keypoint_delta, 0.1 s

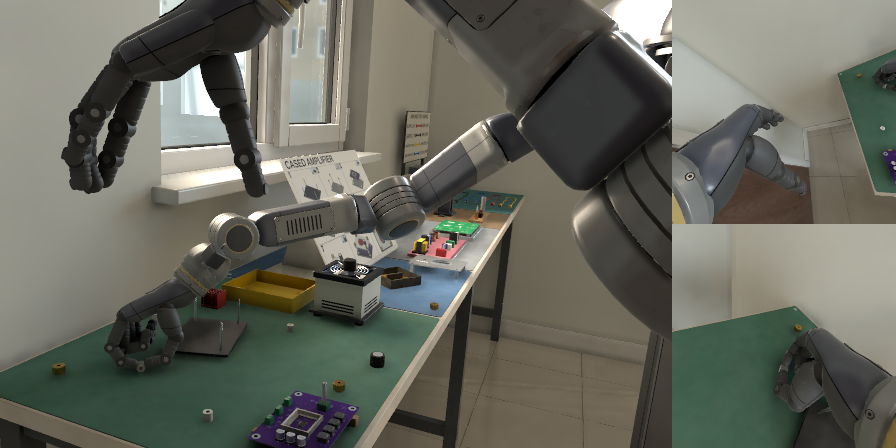R -259 386 741, -2 95 -31, -98 -9 -20, 1, tips 18 34 106, 19 56 108, 6 44 66, -10 40 59, -21 40 53. L -116 60 421, 0 100 0, 100 0 -2, 96, tips 15 12 123, 21 -106 124, 4 -106 125, -13 -107 122, -28 -104 102. Base. Camera 386, 1 21 98, 100 -5 0

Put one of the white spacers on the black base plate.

R502490489491506521500507522t500503499i500498499m500500500r499501500l500501500 L500500500 B500500500
